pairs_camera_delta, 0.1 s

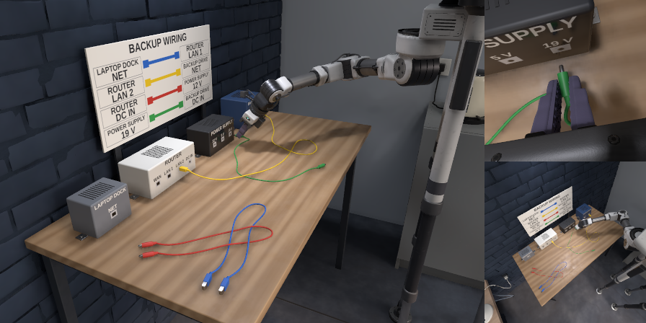R -6 -108 1501, -50 64 58, 45 -38 81, 11. Base. Camera 597, -1 -90 -43

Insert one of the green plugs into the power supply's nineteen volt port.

position x=-7 y=-3 z=+6 rotation rx=+0.0 ry=+0.0 rz=-0.1 grip=-11 | base forward=+0 left=+0 turn_left=+0.0
